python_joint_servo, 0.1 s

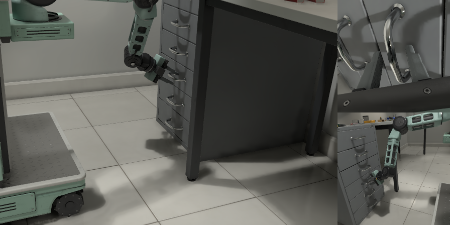R joints -10 89 30 86 25 -65 56, 822 140 43, 87 0 -50, 50 0 87, 37. Torso joints 318. Camera 18 -1446 619, 41 83 -39, 90 -43 5
arm.servo_j([-0.170, 1.552, 0.528, 1.507, 0.443, -1.133, 0.971])
arm.gripper.move(0.037)
torso.move(0.318)

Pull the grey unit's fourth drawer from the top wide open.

arm.servo_j([-0.167, 1.549, 0.528, 1.510, 0.443, -1.132, 0.971])
arm.gripper.move(0.000)
